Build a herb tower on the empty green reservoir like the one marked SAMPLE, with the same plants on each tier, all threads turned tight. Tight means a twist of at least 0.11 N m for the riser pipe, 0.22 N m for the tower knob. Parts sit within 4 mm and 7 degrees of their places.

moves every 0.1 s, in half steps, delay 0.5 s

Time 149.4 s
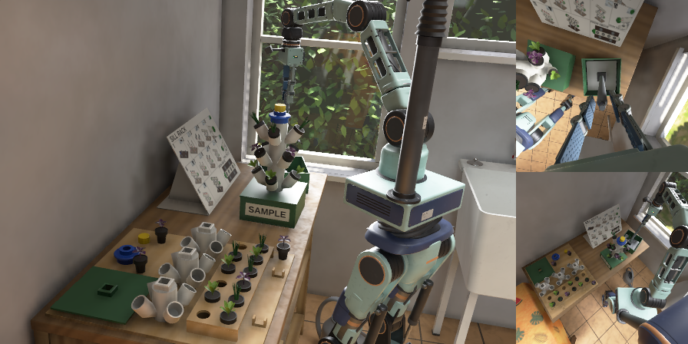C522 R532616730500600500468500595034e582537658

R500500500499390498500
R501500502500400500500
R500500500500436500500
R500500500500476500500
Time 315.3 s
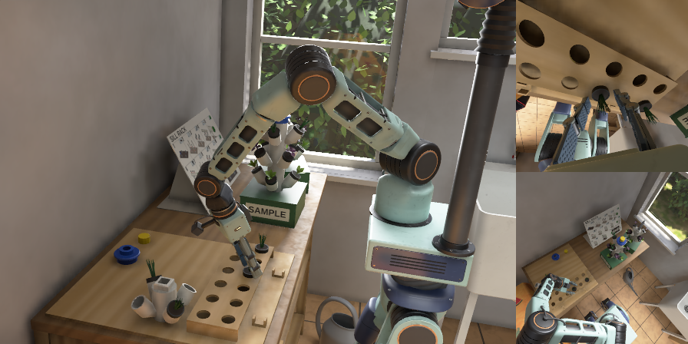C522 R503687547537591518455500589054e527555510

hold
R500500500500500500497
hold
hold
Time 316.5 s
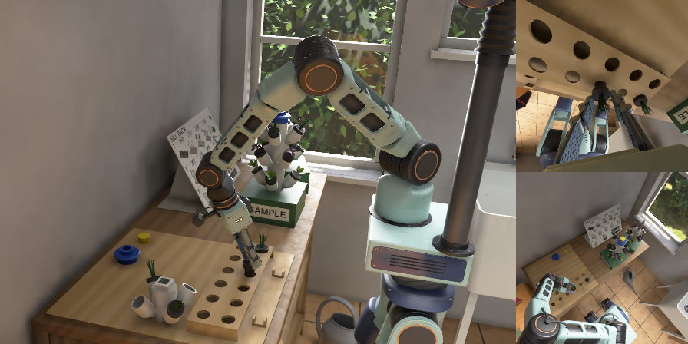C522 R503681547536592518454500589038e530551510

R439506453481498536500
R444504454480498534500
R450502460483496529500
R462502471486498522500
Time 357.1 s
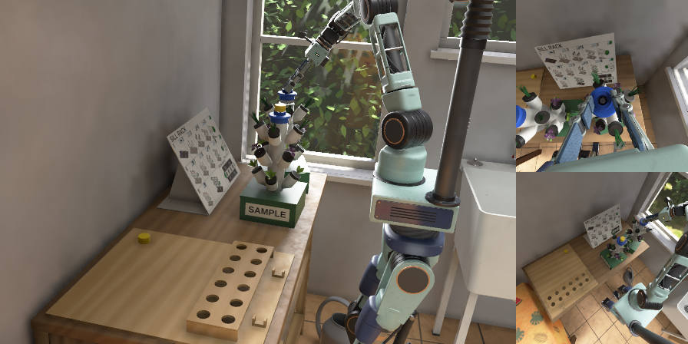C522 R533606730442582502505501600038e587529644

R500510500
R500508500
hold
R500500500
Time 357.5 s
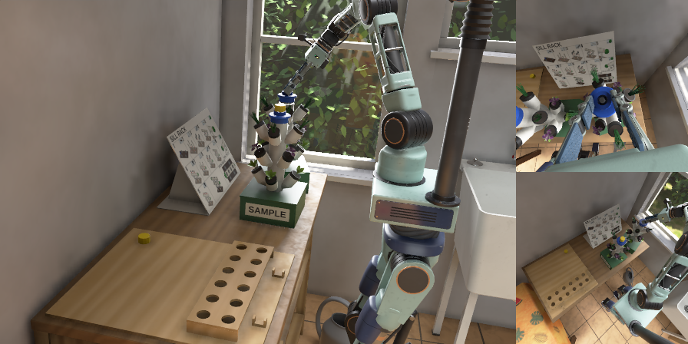C522 R533608730442582502505501600038e586529645

hold
hold
hold
hold
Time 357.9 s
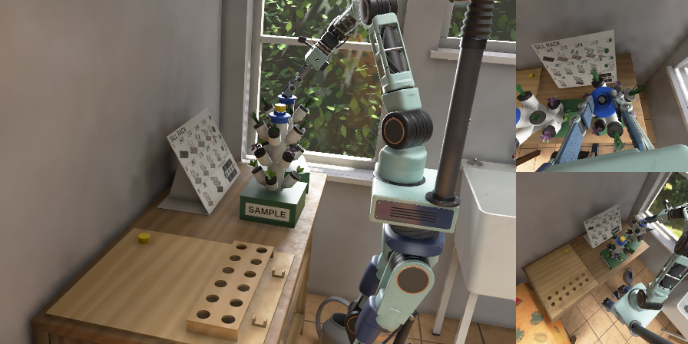C522 R533610730442581503505500600038e586529645

hold
R500500500500500500515
hold
hold
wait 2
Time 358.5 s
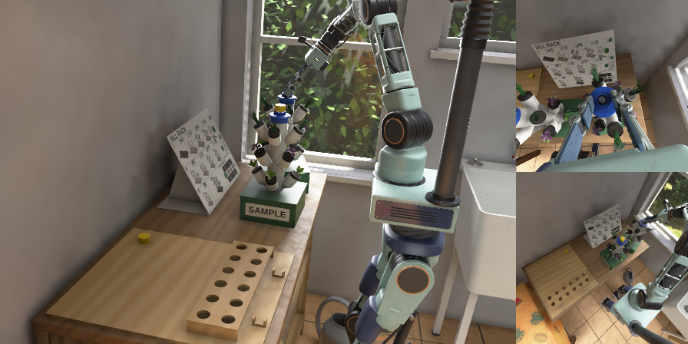C522 R533610730442582502505501600038e586529645

hold
R515478499
R527456493
R514450474500498500500
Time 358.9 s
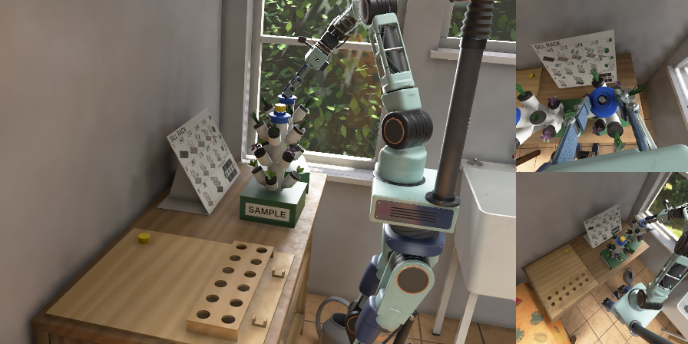C522 R533610730442582502505501600053e586529645

R488458453500496500500
R458474434500496500500
R439488424498496501500
R432496420498494501500
R427500419498494501500
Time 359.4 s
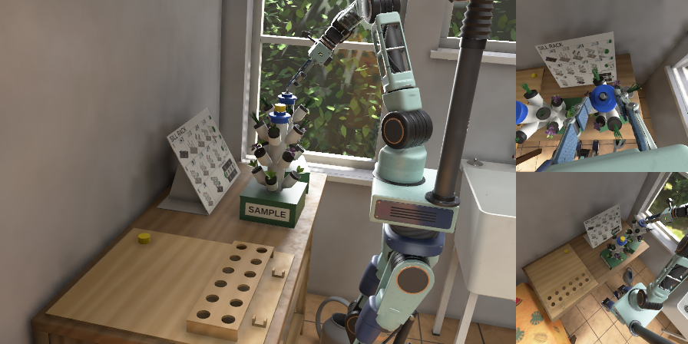C522 R537604729442581503505501600053e588528643

R429504417498494501500
R429506417498494501500
R430506421496496501500
R431508418496496501500
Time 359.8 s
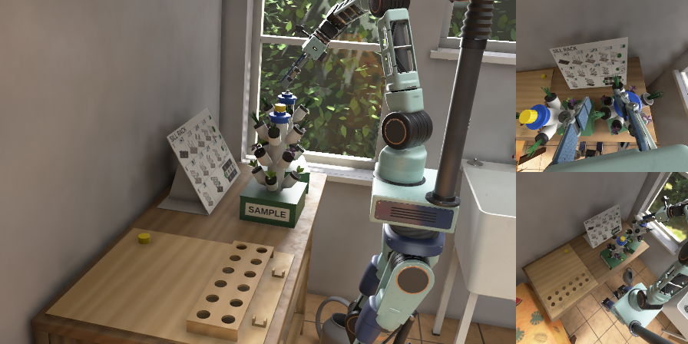C522 R527599714442581500502501600053e591523633

R431510418496494501500
R431512416495494504500
R431516418495494504500
R434516419495496504500
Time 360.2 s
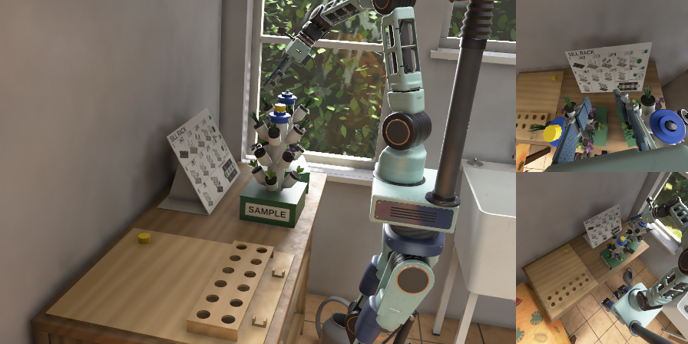C522 R511600697442581497498502600053e592521625

R433516417495496504500
R432518416493494505500
R434522419494494502500
R436528421494494502500
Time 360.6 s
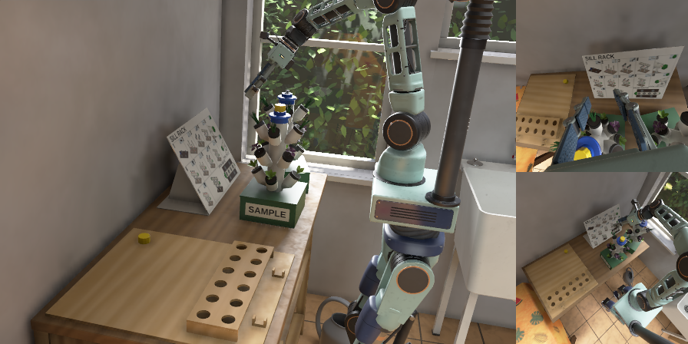C522 R496603679440580492494505600053e592520620

R436534421495494504500
R437542422497494503500
R441548427498494501500
R444556431500494500500
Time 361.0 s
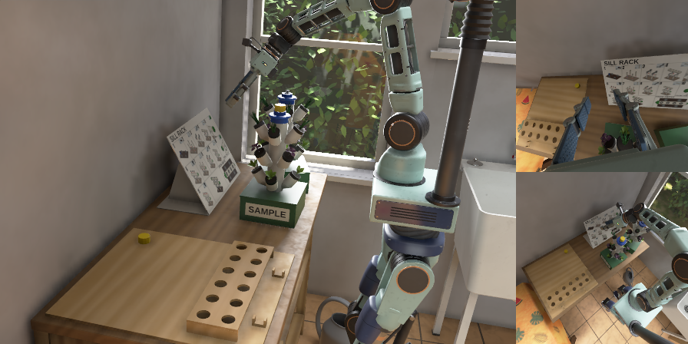C522 R482607661439578487490509599053e589520618

R445564434501494502500
R449570439503494501500
R456578446504494499500
R459582449504494499500
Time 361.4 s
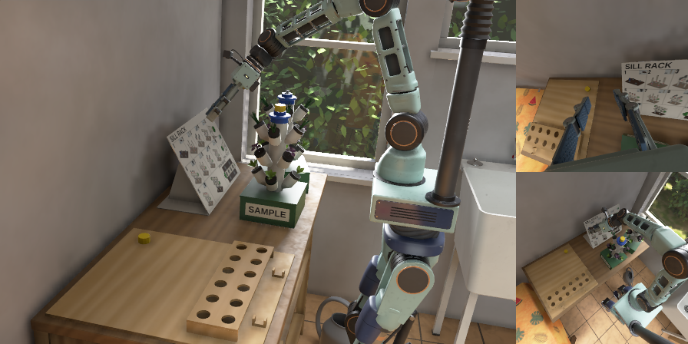C522 R468615644439577482486512598053e581522618

R460586452504494499500e437538501
R462588458506496498500
R463590456506494500500
R463592456506494500500
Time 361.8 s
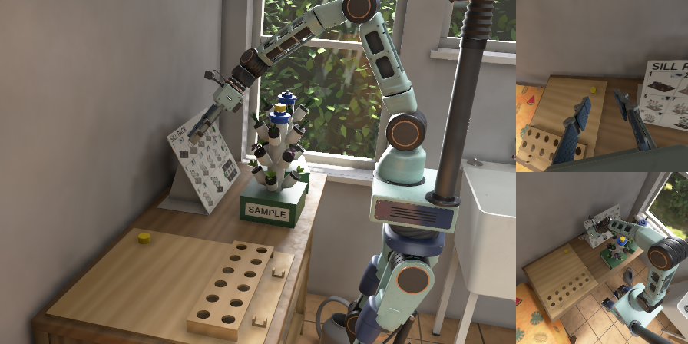C522 R457627631440577480482511598053e569527619

R462590458506496498500
R463588456506494498500
R463590454506494500500
R464586457506494500500
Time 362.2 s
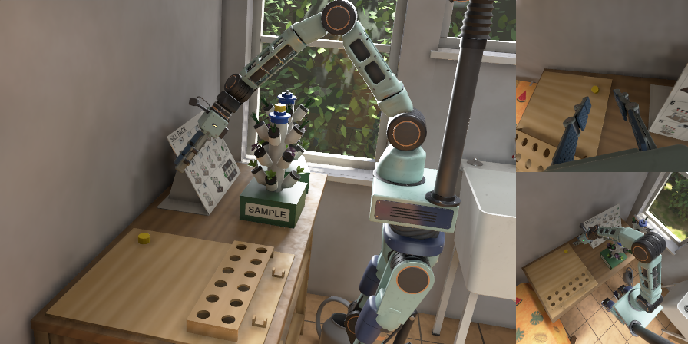C522 R448646620442579480478508597053e556535619

R469574464506496500500
R475556471504496501500
R487530486
R497508497500500500500
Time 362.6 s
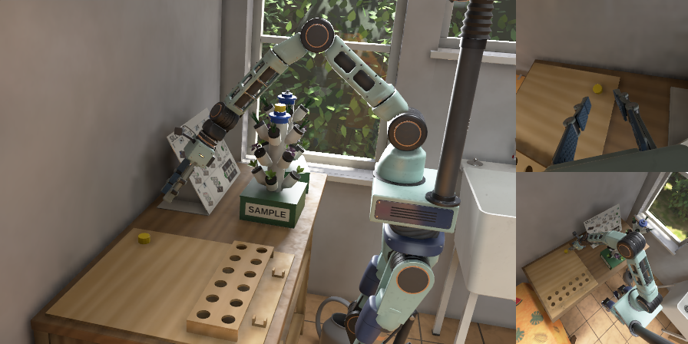C522 R440666610444581481474504596053e542548619

hold
hold
hold
R487520498
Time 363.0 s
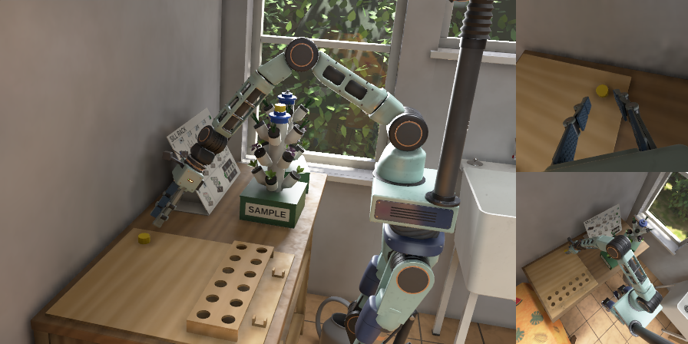C522 R433683602446582482470500595053e532561616

R475538494
R467550490
R468546492
R477536493
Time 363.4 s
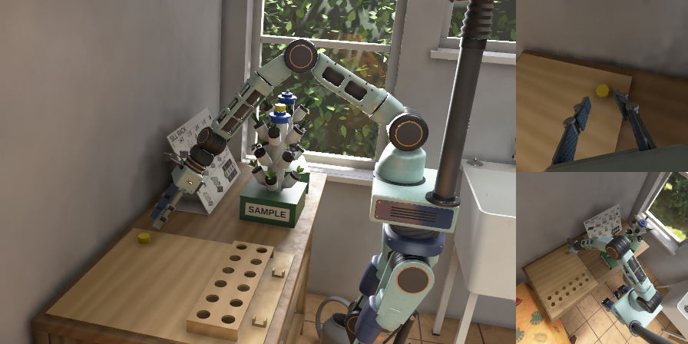C522 R433683602445582482470501595053e531562616

R483526495
R490512497
hold
hold
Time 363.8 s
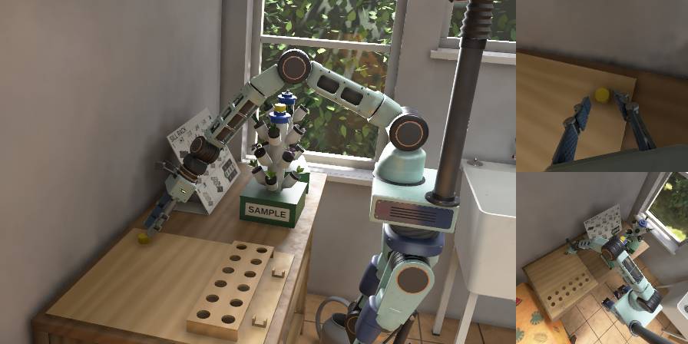C522 R427691600446582482470501595053e527569614

hold
hold
R500500500500500500460
R500500500500500500460
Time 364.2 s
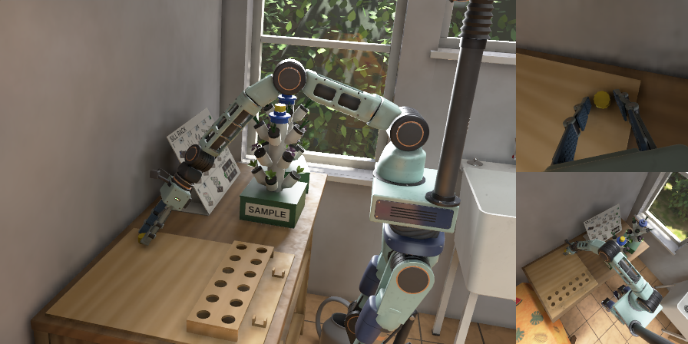C522 R424696599446582482470501595053e524576612

R500500500500500500460
R500500500500500500460
R500500500500500500464
hold
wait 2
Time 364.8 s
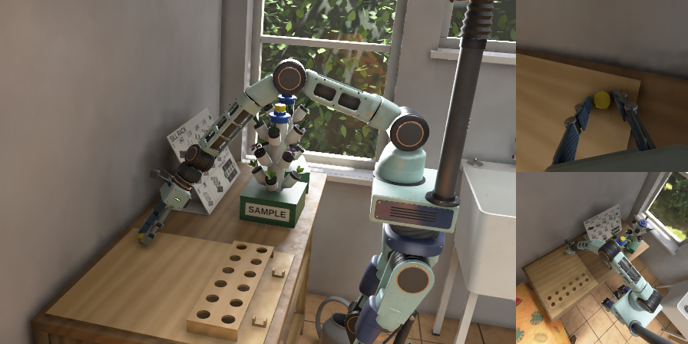C522 R424696599446582482470501595045e524576612

R501470504e507478485
R505440507
R515420518500502500500
R525416529500504500500
R533414541500504500500
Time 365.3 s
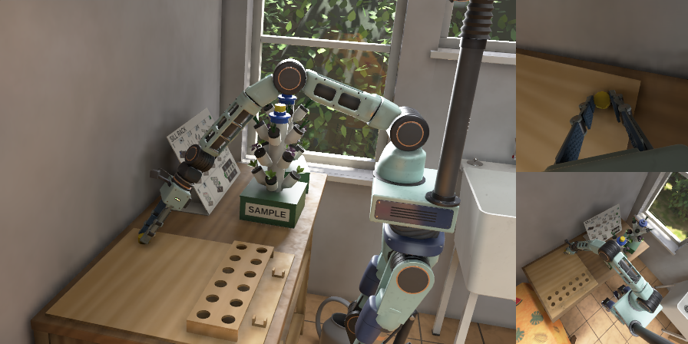C522 R424696599446582482470501595035e524576612

R539414546499504498500
R541418549499504498500
R542418553502506499500
R544416553502506499500
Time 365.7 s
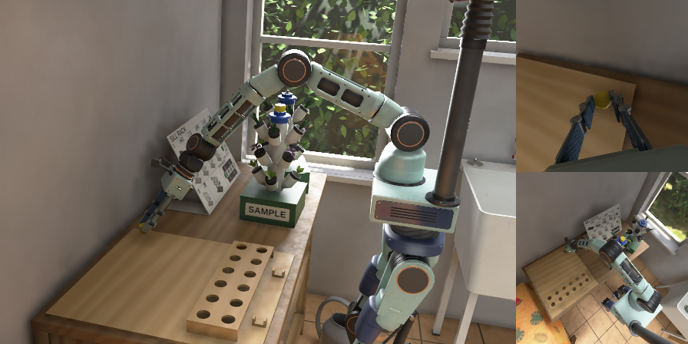C522 R425688600445582482470501595035e528568610

R544414553499506498500e554442492
R544414553499504498500e556448491
R543418551499504498500e555454494
R542418553500506500500
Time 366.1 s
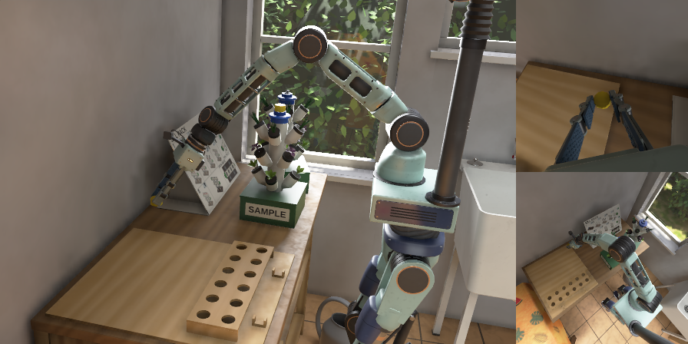C522 R434667611444582484474501597035e538552613

R542414553500506500500
R544418554501504497500
R545420556501504497500
R549426561500506500500
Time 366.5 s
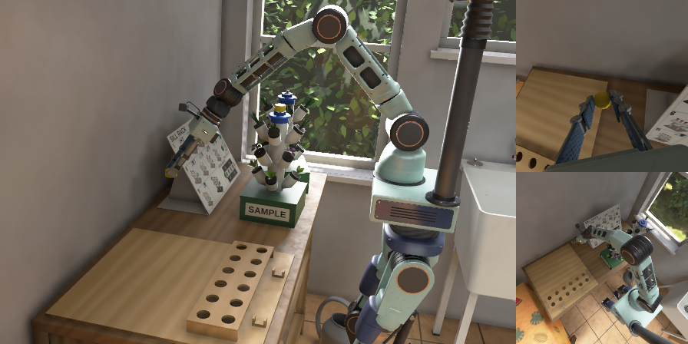C522 R443648622444582487478500598035e550539612

R553430566500506500500
R558440569499506498500
R559446573499506498500
R561456576500506500500
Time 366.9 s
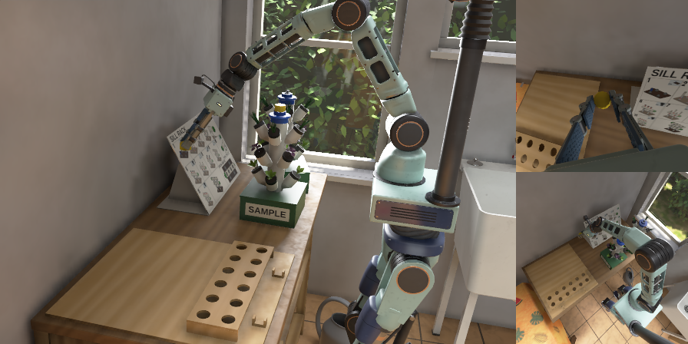C522 R453630633444582489482500598035e563530612

R563464578500504500500
R566472579500504500500
R567478583500506500500
R569486584499506498500
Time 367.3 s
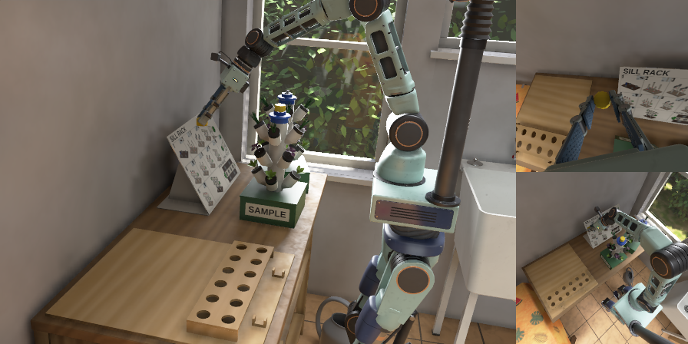C522 R465615647443582492486500599035e575524613

R569490582499506498500
R567492583502506499500
R567492583502506499500
R569492584500506500500
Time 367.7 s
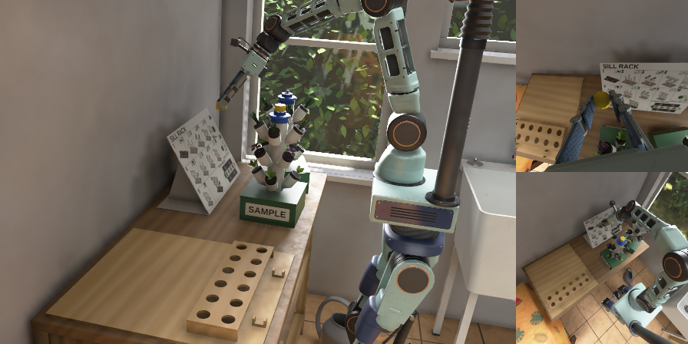C522 R478606664443582494490501599035e583521616

R569492584500506500500e491506524
R567492583500504500500
R567492583500504500500
R570492586502506499500
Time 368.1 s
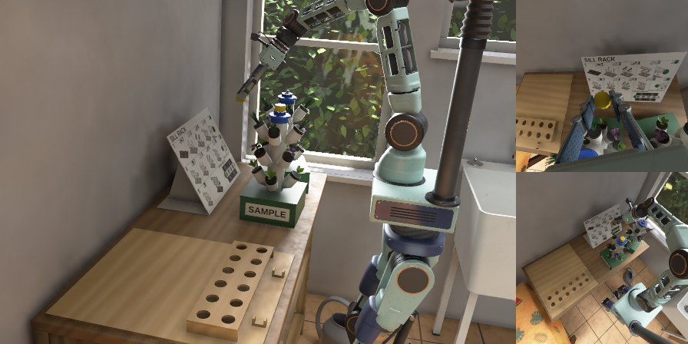C522 R493604682443582496494501600035e586521619

R570492586502506499500
R569492584500506500500
R567492583500506500500
R556492569500506500500
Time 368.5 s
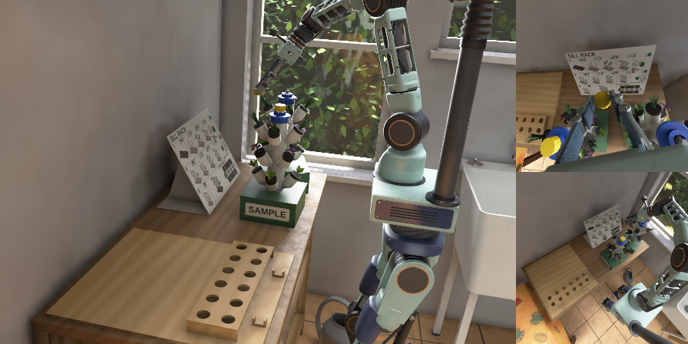C522 R508602700442582498498501600035e585522625

R544494553
R523498528
hold
hold
